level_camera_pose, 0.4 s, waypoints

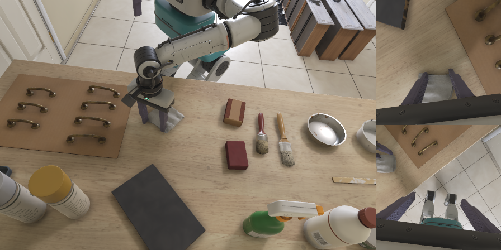R -169 416 751, 0 100 0, -65 0 76, 128. L -59 651 435, 3 100 -2, -90 3 43, 58. Camera 666, 7 83 55, 100 -8 0
R458604438500600500435500576128 L485663359503600498410503543058

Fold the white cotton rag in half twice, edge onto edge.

R458604437500600500435500576128 L485662359502600499410502543059
